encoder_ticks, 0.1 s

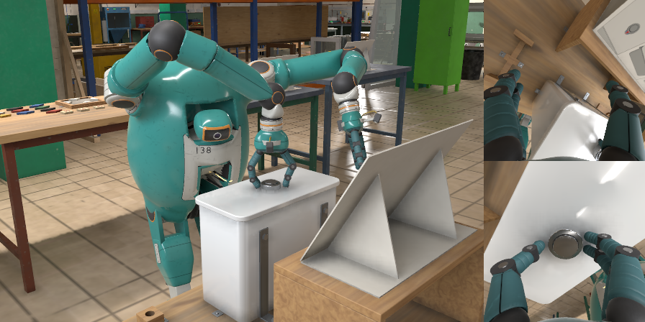R joints 126 29 -108 101 -62 57 29, 378 39 323, 0 0 -100, -59 -81 0, 60, tips 0 -39 146, 12 38 146, -12 37 147. L joints 72 92 -62 127 -103 64 13, 448 303 347, 42 -7 -91, 63 -69 34, 126, tips 0 75 145, 12 -74 147, -12 -74 147. Torso joints 480. Base. Camera 1429 -711 774, -81 51 -29, 53 85 -2
3484,2375,817,3192,1339,2701,2374,60,0,-39,146,12,38,146,-12,37,147,2867,3096,1340,3494,878,2782,2201,126,0,75,145,12,-74,147,-12,-74,147,480,0,0,2048

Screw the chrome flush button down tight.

3448,2385,859,3196,1293,2736,2105,60,0,-40,146,12,38,146,-12,38,147,2865,3093,1339,3492,877,2782,2201,126,0,75,145,12,-74,147,-12,-74,147,480,0,0,2048
